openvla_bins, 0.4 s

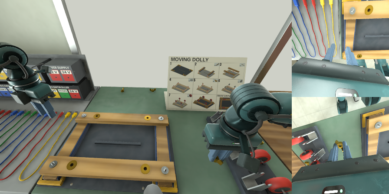R 210 179 361, 1 81 59, -100 -3 6, 16. L -361 58 443, -1 80 60, 95 19 -24, 34. Base. Camera 477, 0 -80 -60

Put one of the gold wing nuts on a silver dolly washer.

45 137 137 128 106 112 1 128 128 128 128 128 128 79 128 128 128
